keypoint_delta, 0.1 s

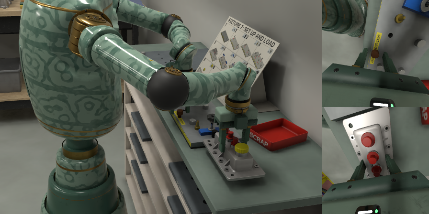R 225 623 1091, 1 100 0, 97 -1 23, 56. L 83 639 1365, -1 100 1, 97 1 24, 44. Base. Camera 691, 1 42 91, 100 -3 0

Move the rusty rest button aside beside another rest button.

R500498500509499503490499498 L499500500496500499504500501 B500500500
